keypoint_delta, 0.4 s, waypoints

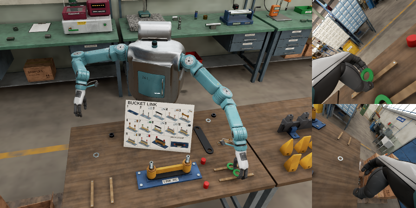R -441 917 1080, 0 100 -1, -23 -1 -97, 57, tips 15 11 124, 24 83 126, 7 83 125. L 463 1060 747, 0 100 0, -23 0 97, 40, tips 15 -18 124, 24 -72 126, 6 -73 125. Base. Camera 1118, 1 62 79, 100 -2 0

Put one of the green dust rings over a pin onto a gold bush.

R500500500499500496502500504t500500500i500500500m500501501 L363451456512501486491500512t501483497i499508499m500508498 B500500500
